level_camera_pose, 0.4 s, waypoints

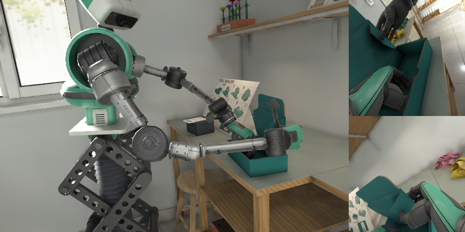R 336 282 839, -7 26 96, 100 1 7, 24, tips 16 26 124, 21 64 125, 4 66 125, -12 68 122, -28 67 109. L 238 404 939, 2 100 -2, -80 3 60, 18, tips 15 -31 124, 21 -63 125, 4 -64 125, -12 -63 122, -28 -66 109. Base. Camera 422, -2 23 97, 100 9 0
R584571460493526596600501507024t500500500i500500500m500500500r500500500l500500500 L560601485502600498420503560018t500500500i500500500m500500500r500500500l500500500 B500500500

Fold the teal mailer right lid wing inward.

R585571460493526596600501507004t500506499i500495499m500498499r500498500l500498500 L559605485503600498420503560017t505499500i500499500
